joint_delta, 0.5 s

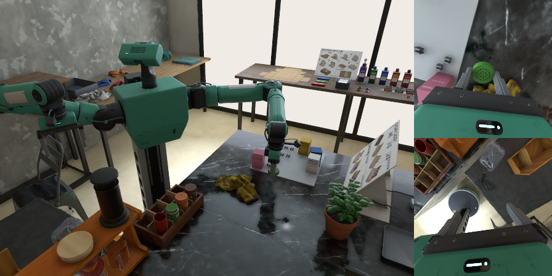R joints 6 114 22 116 -55 102 -147, 384 -428 356, 0 0 -100, 0 -100 0, 110. L joints 97 61 -102 101 -88 84 -98, 581 371 83, 0 0 -100, 68 -74 0, 51. Torso joints 664. Base. Camera 1383 -400 863, -77 41 -49, 49 87 -3

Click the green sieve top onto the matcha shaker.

R500497498503497498501500 L504374519528518508506490 T503 B500500500
